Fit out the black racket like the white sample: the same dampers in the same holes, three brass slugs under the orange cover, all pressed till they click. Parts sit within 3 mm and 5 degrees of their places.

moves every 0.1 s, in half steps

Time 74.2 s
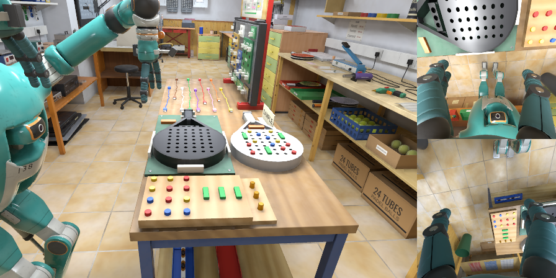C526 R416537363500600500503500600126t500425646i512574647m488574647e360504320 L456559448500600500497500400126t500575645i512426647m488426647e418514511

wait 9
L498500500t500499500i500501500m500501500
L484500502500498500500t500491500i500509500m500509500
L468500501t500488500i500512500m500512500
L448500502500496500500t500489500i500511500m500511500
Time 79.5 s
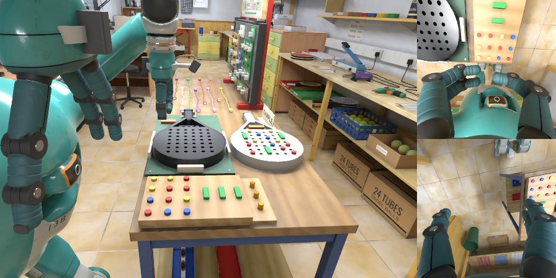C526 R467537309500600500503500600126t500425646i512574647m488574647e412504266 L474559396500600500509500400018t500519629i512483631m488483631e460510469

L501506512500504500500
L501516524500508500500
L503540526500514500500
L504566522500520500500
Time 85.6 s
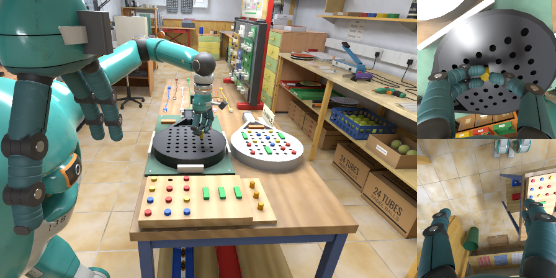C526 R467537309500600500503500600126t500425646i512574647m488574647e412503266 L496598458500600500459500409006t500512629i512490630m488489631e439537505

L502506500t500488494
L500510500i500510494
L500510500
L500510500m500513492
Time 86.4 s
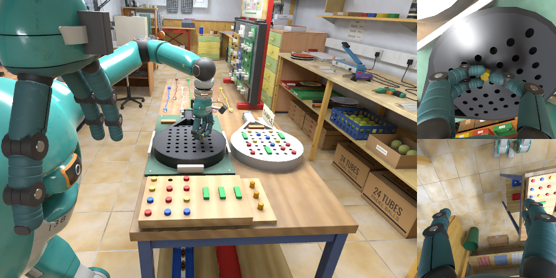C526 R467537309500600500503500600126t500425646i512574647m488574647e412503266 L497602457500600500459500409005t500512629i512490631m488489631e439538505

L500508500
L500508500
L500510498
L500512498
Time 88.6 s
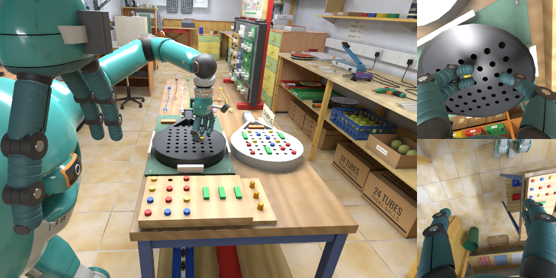C526 R467537309500600500503500600126t500425646i512574647m488574647e412503266 L497597444500600500466501406043t500531631i512471631m488471631e447535500

L509500398500478500500e567486447
L509500398500478500500e564482441
L509500400500478500500t500500499e563488435
L507500399498476500500e557488434
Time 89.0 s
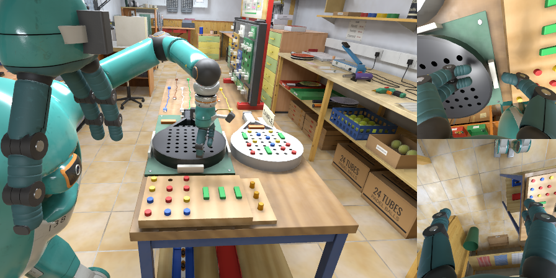C526 R467537309500600500503500600126t500425646i512574647m488574647e412503266 L499597422500600501483501401047t500533630i512469631m488469631e462532486

L507502399498476500500e554488426
L509504400500478498500
L508512403500480498500
L507522415498484500500
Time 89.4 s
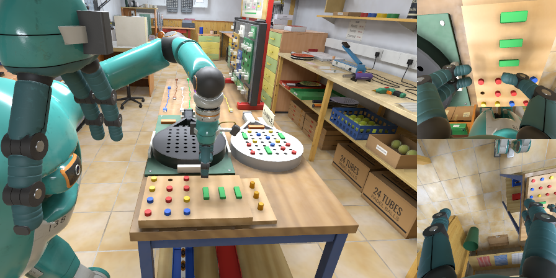C526 R467537308500600500503500600126t500425646i512574647m488574647e412503266 L500598402500600501498501400047t500533629i512469631m488469631e474530468

L507532433498486500500
L504536459500490498500
L500532482500494498500
L500518496
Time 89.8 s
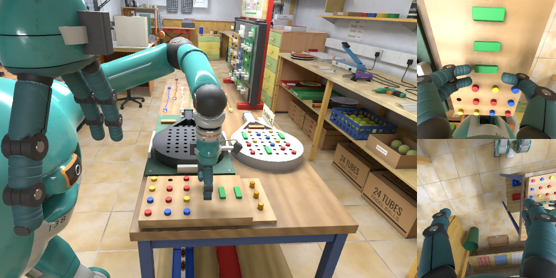C526 R467537308500600500503500600126t500425646i512574647m488574647e412504266 L501605389500600501508501400047t500533629i512469631m488469631e479534459

hold
hold
hold
L500508500
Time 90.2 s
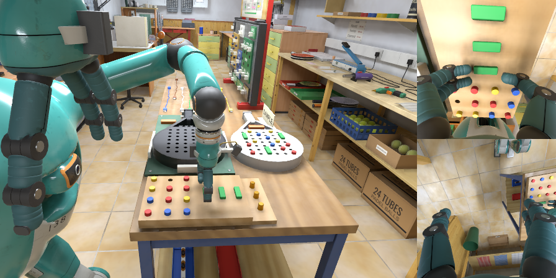C526 R467537308500600500503500600126t500425646i512574647m488574647e412504266 L501606389501600500508500400047t500533629i512469631m488469631e479534459

L500516500
L500518502e502504498
L502516502500502502500e502500496
Le502502498
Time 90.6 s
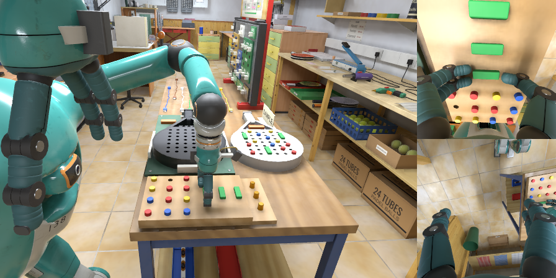C526 R467536309500600500503500600126t500425646i512574647m488574647e412504266 L501610390500600500507500400047t500533629i512469631m488469631e479535459

hold
hold
L500500500t500497500i500504500m500505500
Lt500496500i500505500
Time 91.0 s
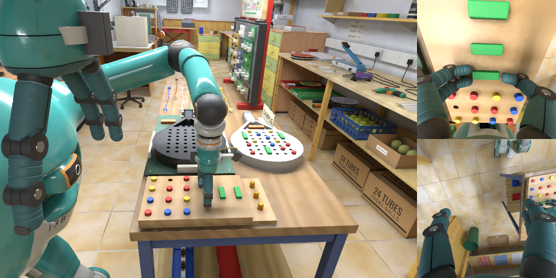C526 R467537308500600500503500600126t500425646i512574647m488574647e412503266 L501610390500600500507500400044t500531629i512470631m488471631e479535459

Lt500496500i500505500m500505500
Lt500494500i500505500m500505500
Lt500498499i500501499m500502499
Lt500496498i500503498m500503498
Lt500494498i500505498m500505498
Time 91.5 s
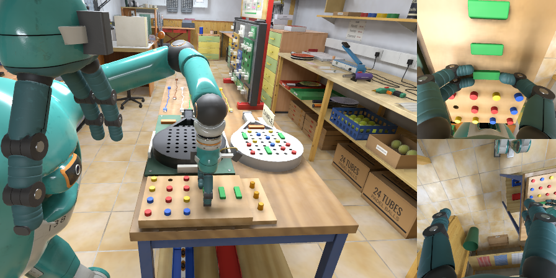C526 R467537308500600500503500600126t500425646i512574647m488574647e412503266 L501610390500600500507500400039t500529629i512473630m488473631e479535459

Lm500505498
Lt500493498i500505499m500506498
Li500505499
hold
hold
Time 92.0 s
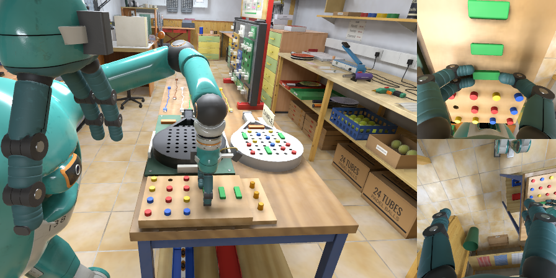C526 R467537309500600500503500600126t500425646i512574647m488574647e412503266 L501610390500600500507500400038t500528629i512473630m488473630e479535459

L500490500
L500480500
L500472500
L500466502
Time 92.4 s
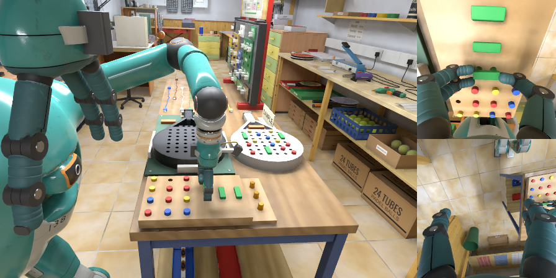C526 R467537309500600500503500600126t500425646i512574647m488574647e412503266 L501606390500600500507500400038t500528629i512473630m488473630e479534459

L501456510
L500450522
L499454548
L500464572
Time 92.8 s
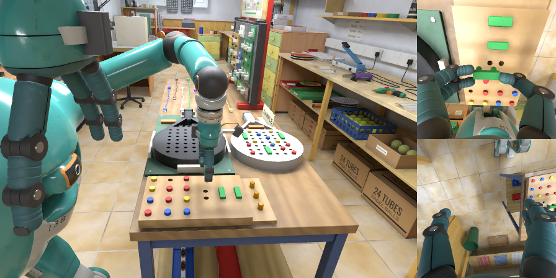C526 R467537308500600500503500600126t500425646i512574647m488574647e412503266 L501596395500600500507500400038t500528629i512473630m488473630e475530465

L501476588e459492569
L500488597e453496571
L500496599
L501500600500498500500
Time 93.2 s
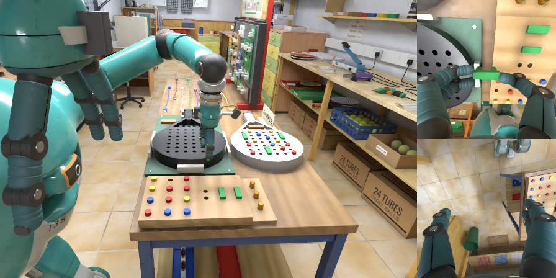C526 R467537308500600500503500600126t500425646i512574647m488574647e412504266 L502593419500600500508500400038t500528629i512473630m488473630e465529481

L501500602
L501500600
L500500599
L501500600e444506544
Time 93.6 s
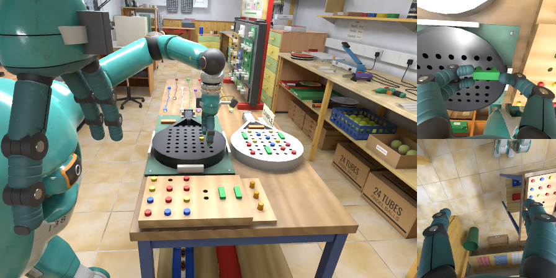C526 R467537309500600500503500600126t500425646i512574647m488574647e412504266 L502593441500600500508500400038t500528629i512473630m488473630e453533495

L501500600
L500502599
L500508593
L501512580
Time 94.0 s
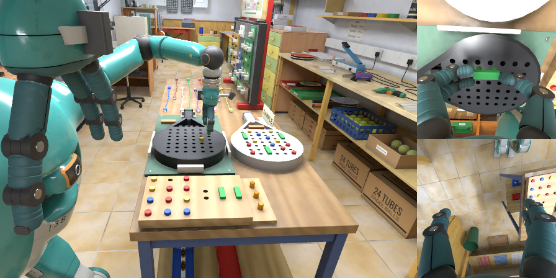C526 R467537309500600500503500600126t500425646i512574647m488574647e412504266 L503594463500600499508499400038t500528629i512473630m488473630e441535503

L500518554
L501522530
L499514512
L500504502
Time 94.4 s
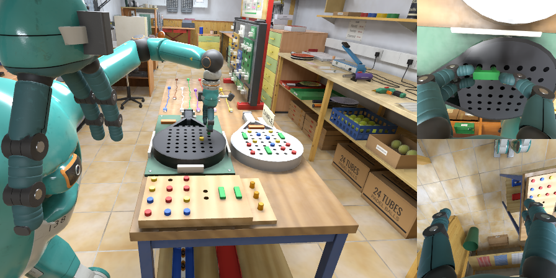C526 R467537309500600500503500600126t500425646i512574647m488574647e412504266 L503597469500600500508500400038t500528629i512473630m488473630e438537506

hold
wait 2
L500504500
L500508498500502500500
L498510500
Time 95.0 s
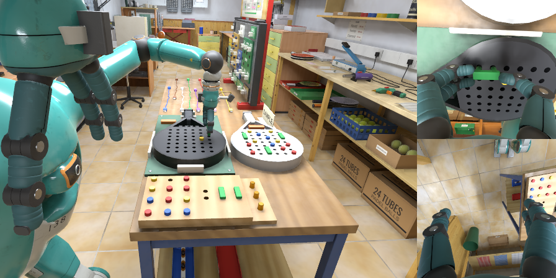C526 R467537309500600500503500600126t500425646i512574647m488574647e412504266 L503598468500600500507500400038t500528629i512473630m488473630e438537506

L498508500
L500508500
L500508500
L500508500
